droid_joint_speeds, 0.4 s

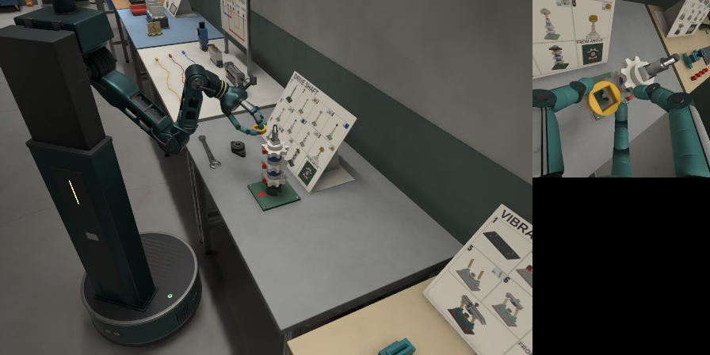R joints 91 41 121 32 -110 102, 97 -547 225, -19 -74 -65, -98 15 12, 43, tips 0 -49 152, 24 14 153, -12 7 155. Torso joints 586. Base. Camera -900 -857 839, 76 21 -62, 27 -96 1

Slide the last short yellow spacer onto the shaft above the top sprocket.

[0.08, 0.64, -0.55, -0.07, -0.08, 0.05, 0.81, 0.000, 0.000, 0.000, 0.000, 0.000, 0.000, 0.000, 0.000, 0.000, 0.000, 0.000, 0.000, 0.000]
